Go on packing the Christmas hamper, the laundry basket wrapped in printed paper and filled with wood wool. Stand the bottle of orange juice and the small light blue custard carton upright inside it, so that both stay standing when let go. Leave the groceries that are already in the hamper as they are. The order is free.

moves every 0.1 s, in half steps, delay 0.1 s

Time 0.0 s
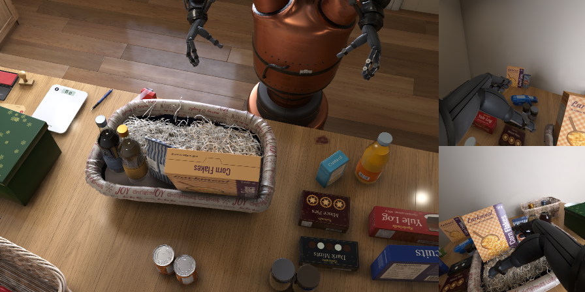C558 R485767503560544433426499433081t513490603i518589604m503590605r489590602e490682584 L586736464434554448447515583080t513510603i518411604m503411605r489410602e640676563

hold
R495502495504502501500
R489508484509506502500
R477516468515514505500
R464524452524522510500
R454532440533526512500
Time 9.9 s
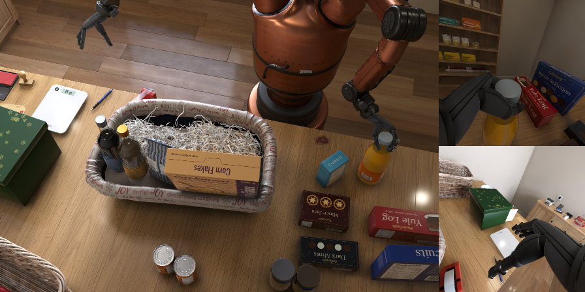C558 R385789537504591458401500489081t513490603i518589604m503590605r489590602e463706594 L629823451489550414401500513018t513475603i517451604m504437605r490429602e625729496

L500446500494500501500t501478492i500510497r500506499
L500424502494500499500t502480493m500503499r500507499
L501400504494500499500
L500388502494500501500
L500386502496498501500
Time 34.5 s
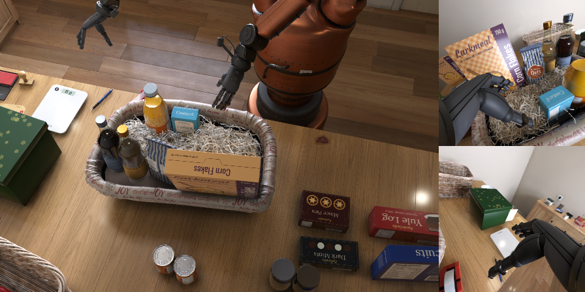C558 R385789537505591458401500489081t513490603i518589604m503590605r489590602e463706594 L493790482450587505511501599075t513505604i518417606m503417605r489417602e577702521

hold
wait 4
L498500500
hold
hold
hold
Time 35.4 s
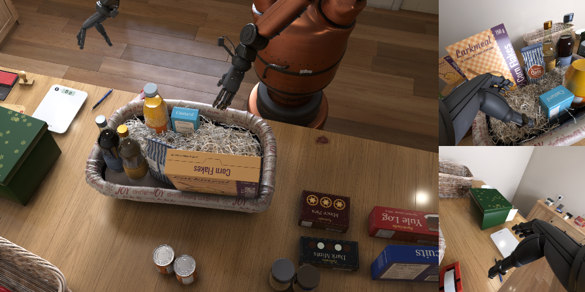C558 R385789537505591458401500489081t513490603i518589604m503590605r489590602e463706594 L493790482451587505511501599075t513505604i518417606m503417605r489417602e576702521

hold
hold
hold
hold
hold
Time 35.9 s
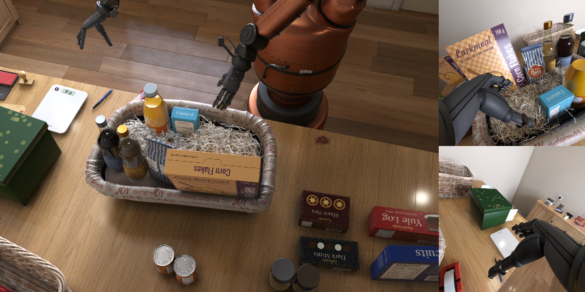C558 R385789537505591458401500489081t513490603i518589604m503590605r489590602e463706594 L493790482451587505511501599075t513505604i518417606m503417605r489417602e576702521

hold
hold
hold
hold
hold
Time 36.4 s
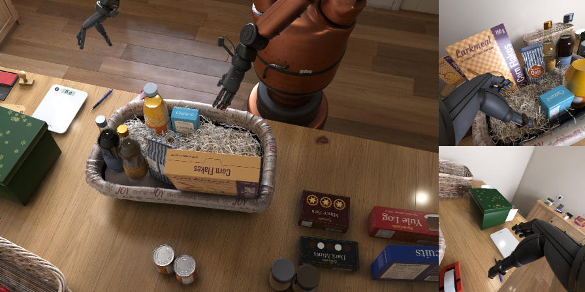C558 R385789537505591458401500489081t513490603i518589604m503590605r489590602e463706594 L493790482451587505511501599075t513505604i518417606m503417605r489417602e576702521

done
